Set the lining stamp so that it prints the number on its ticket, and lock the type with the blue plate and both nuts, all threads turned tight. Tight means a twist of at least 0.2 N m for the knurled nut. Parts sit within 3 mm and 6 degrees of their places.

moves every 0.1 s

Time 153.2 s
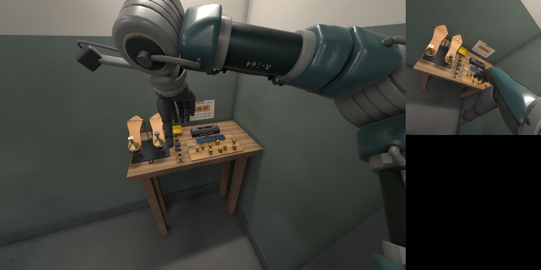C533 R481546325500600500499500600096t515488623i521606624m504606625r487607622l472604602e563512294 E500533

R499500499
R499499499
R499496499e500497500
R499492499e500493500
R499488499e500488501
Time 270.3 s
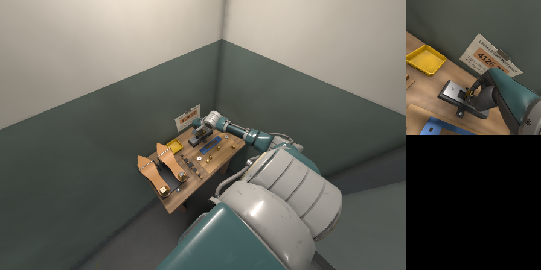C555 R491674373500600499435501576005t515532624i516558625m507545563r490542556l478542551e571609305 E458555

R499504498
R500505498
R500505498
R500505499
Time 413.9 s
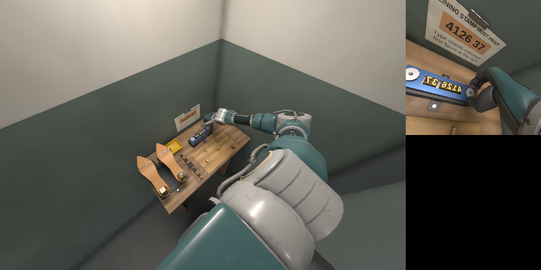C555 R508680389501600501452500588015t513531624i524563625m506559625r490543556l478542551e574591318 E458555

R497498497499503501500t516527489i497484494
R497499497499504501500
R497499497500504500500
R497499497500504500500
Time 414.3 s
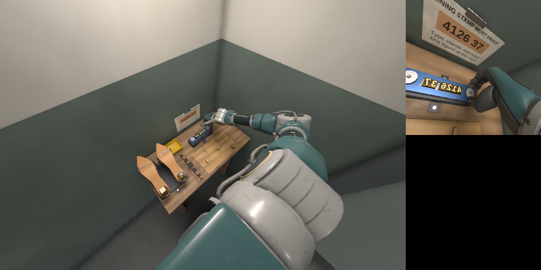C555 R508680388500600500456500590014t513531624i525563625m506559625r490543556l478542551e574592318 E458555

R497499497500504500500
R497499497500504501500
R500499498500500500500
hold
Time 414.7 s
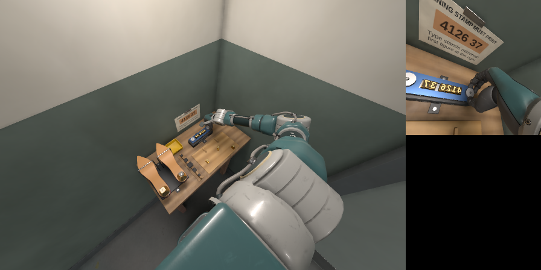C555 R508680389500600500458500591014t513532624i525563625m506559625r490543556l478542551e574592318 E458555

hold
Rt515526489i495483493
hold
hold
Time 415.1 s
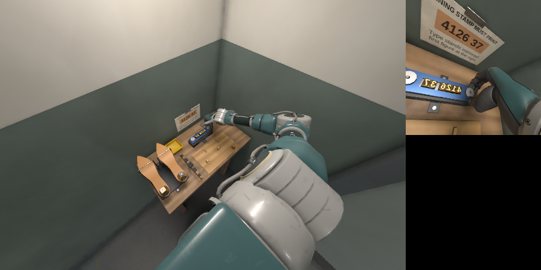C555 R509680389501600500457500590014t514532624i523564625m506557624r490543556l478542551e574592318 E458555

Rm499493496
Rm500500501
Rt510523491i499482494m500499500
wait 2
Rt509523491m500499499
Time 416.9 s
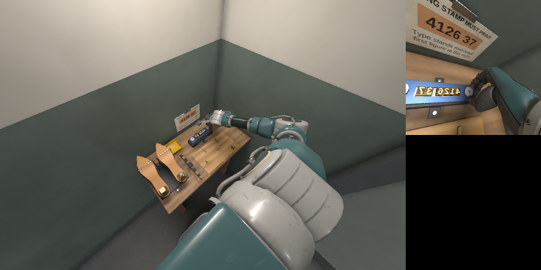C555 R509680389501600500476500597008t514533623i522564625m506549620r490543556l478542551e573596316 E458555

R494499498500502501500
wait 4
Ri499483494m500498499
hold
hold
R499499499500500500500
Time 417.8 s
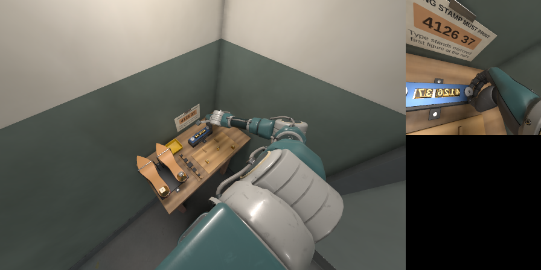C555 R509680389501600500478500597008t514533623i523564625m506549620r490543556l478542551e572597316 E458555

hold
Rt511521492m500501501
hold
R500499499500500500500
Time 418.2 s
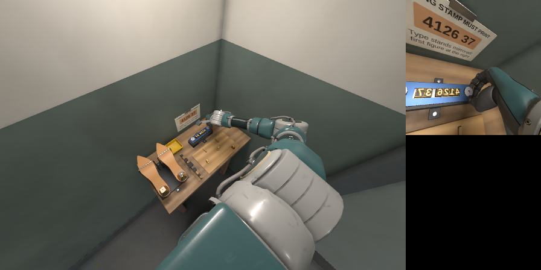C555 R510680389501600500477500597008t514534623i523564625m506549620r490543556l478542551e573596316 E458555

hold
hold
hold
R500499499
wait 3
Rt507517494i498486495
Rt503506498i499495498
Rt500499500i500501500
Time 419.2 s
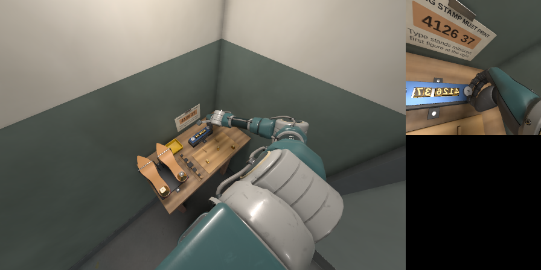C555 R510680389501600500477500597008t516533623i523565625m506549620r490543556l478542551e573596316 E458555

Rt500499500i500501500m500502500
Rt500499500i500501500m500503500
Rt501498500i500502500m500503500
R500499498t501495500i500505500m500507501r500499501l500500501
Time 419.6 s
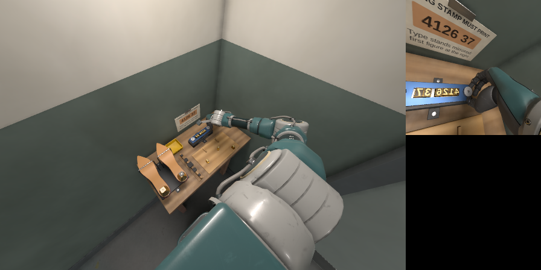C555 R510680389501600500477500597014t515531624i523567625m506551620r490543556l478542551e573596316 E458555

Rt501490500i500508500m500516503r500498503l501498503
Rt500492500i500506500m501516504r500499503l501497504
Ri500501500m501512503r500499506l500499504
Rt499499501r500499505l500500503
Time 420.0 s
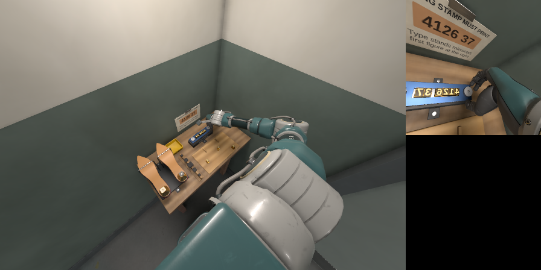C555 R510680389501600500477500597034t515522624i523574625m506569624r490541560l478540555e574596316 E458555

Rm500503501r500500504l500500503
Rr500500502
Rr500500502l500500502
hold
Rl501500501
Rr500499501
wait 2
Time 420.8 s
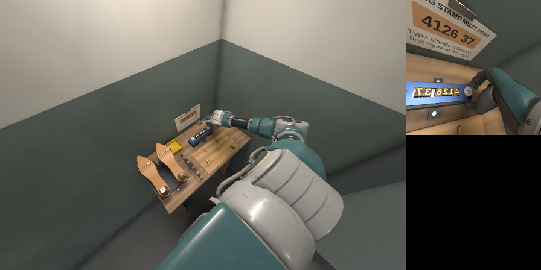C555 R510680389501600500477500597035t515521625i523572625m506571625r490540566l479540559e574596316 E458555

R496499498500483501500m500501500
R492498497499466501500
R494497498500465501500
R497497499501473501500
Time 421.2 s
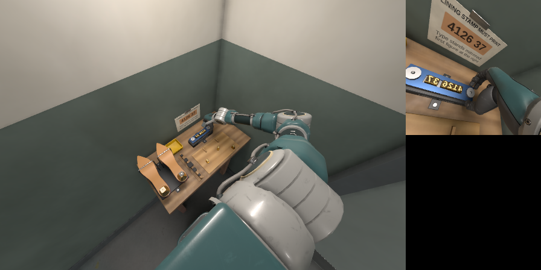C555 R508680388500600499446501584036t515521625i523572625m506572625r490540566l479540559e574590320 E458555

R500498498501478500500
R501498498500479500500
R500499498500479500500
R499499499500478500500
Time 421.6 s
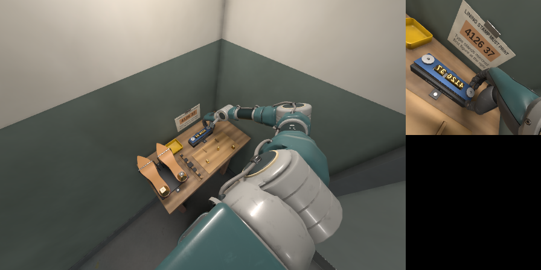C555 R508680389501600500423500564036t515521625i523572625m506572625r490540566l479540559e573585323 E458555

R498498498500477500500e493518495
R498498497500476500500
R499499496500480500500e490521494
R499500498500489501500
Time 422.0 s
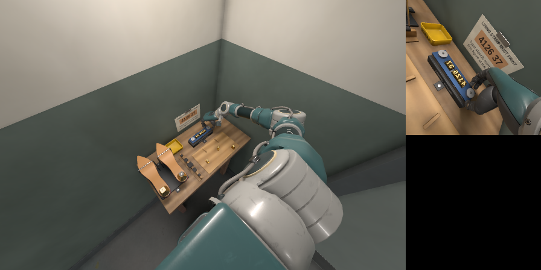C555 R508679389500600500407500537036t515521625i523572625m506572625r490540566l479540559e570592321 E458555

hold
hold
hold
R499498498501500499500
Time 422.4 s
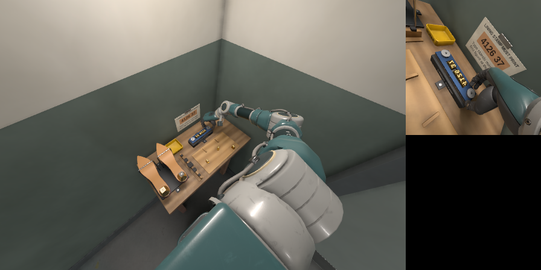C555 R508680388500600500406500534036t515521625i523572625m506572625r490540566l479540559e569594321 E458555

Rt500504500i500498500m500497500
Rt500506500i500496500m500495500
Rt500506500i500496500
Rt500506500i500496500m500495500
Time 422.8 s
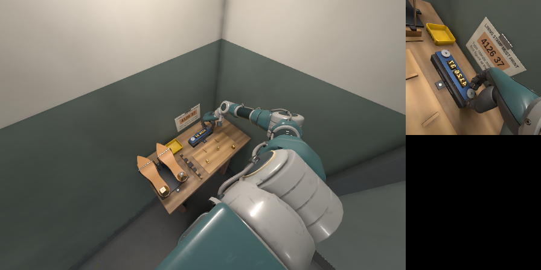C555 R508680388500600500406500534027t515527625i523569625m506568625r490540566l479540559e570593321 E458555

Rt500505500i500496500m500495500
Rt500502500i500496500m500495500
Rt500500499i500495500m500498500
Ri500495500m500500499
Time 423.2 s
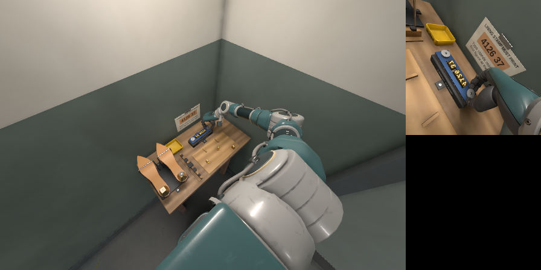C555 R508680388500600500406500534021t515528625i523564626m506564626r490540566l479540559e570593321 E458555

Rt500507499i500499500m500497499
Rt502517496i499496498m500493498r500501498l500500498
Rt502518495i499495498m499492498r500500497
Rt502519494i499492497m499491496r500500497l500500497
Rt502519494m499490496r500500497
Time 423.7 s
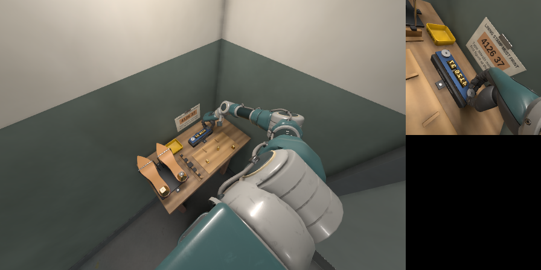C555 R508680388500600500406500534017t515531624i524563625m506564625r490540563l479540556e570593321 E458555

R499499498i499491497m500490496r500500497l501501498
Ri499492498r500500497l501501498
Rt501520493r500500497l500501498
R500499498500505500500
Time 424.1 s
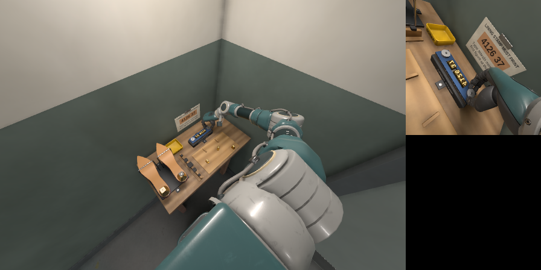C555 R508680388500600500406500534017t515531624i524563625m506563625r491540559l479541554e570593321 E458555

R500499498500511500500t502521493i498492497r500501497l500500498
R500499498500514500500i498491497m500490496l500501498
R500499499500515500500t503521493m500489496
R500499499501513500500t504522492r499501499l500501499
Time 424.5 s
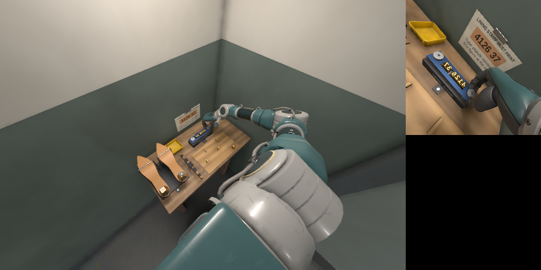C555 R508680388500600500415500552017t512531624i524562625m507564625r491541557l478542552e572591321 E458555

R500499499501510500500t505523492i498490497m499488495l500500499
R500499500500509500500t507526490i498489496m499486494r499501499
R500499500500509500500r500502499
R500499500500509500500t508526490i498489496
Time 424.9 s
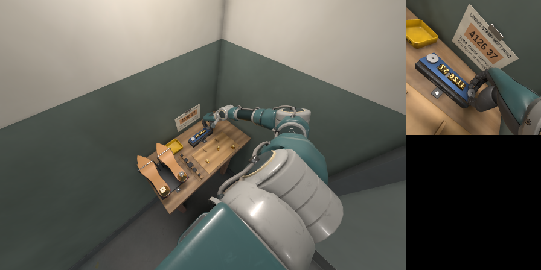C555 R508680388500600500422500562016t511532624i524562625m506563625r490543556l478542551e573589321 E458555

R500498500501508500500t509526490
R500498500500507500500
R501499500500505500500
R501499500500504500500t511526490i497489496
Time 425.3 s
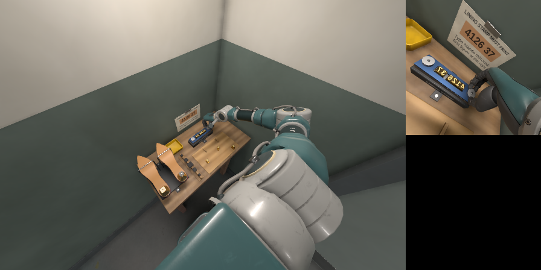C555 R508680388500600500427500568015t510532624i525562625m506563625r490543556l478542551e574588321 E458555

R501499500501503500500e500497502
R500499500501503500500
R500498500500503500500t513526490
R500498499500504500500
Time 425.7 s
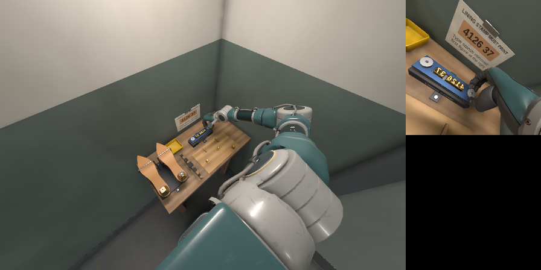C555 R508680388500600500429500571015t511532624i525562625m506563625r490543556l478542551e574587322 E458555

R500499499500504500500
R500499499500504500500t513527489i496487495
R499499497500503500500
R499499497500503500500
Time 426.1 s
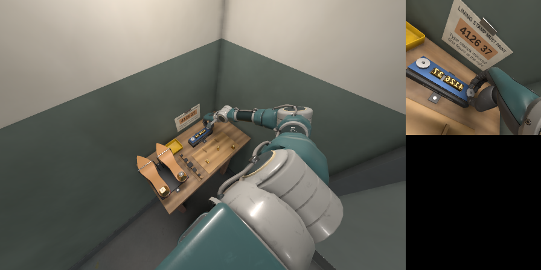C555 R508680388500600500432500574015t513532624i523563625m506561625r490543556l478542551e574587321 E458555

R499499498500504500500
R499499497500506500500
R499499497500507500500
R499499498500506500500t513526489m499489495
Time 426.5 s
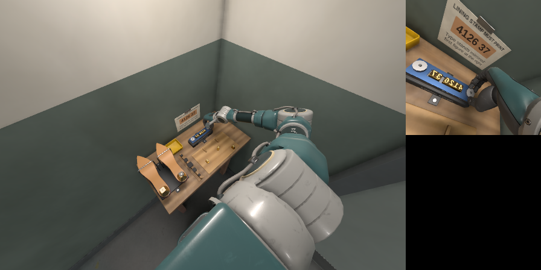C555 R508680388500600500438500579015t512532624i523563625m506562625r490543556l478542551e574588320 E458555

R499499498500505500500
R499499497500504500500
R498499497500503500500
R498499497500503500500
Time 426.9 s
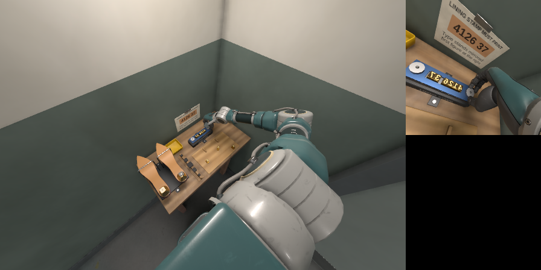C555 R508680388500600500442500581015t512533624i523564625m505561624r490543556l478542551e574589319 E458555

R498499497500504500500
R498499497500506500500
R497499497500508500500t514525489i498484494m500492496
R497499497500509500500
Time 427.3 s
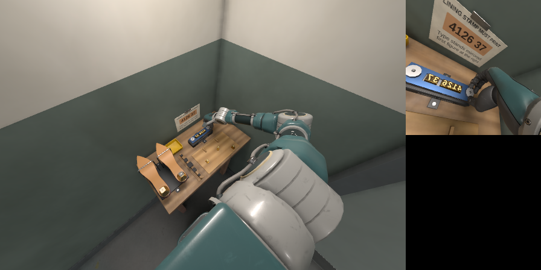C555 R508680388501600500449500586013t512533623i524564625m505559624r490543556l478542551e574591319 E458555

R497499497500509501500
R497499498500507501500t515525490i496483494m500493497
R497500498
R498502497500503500500t504521492i498488496m501493497
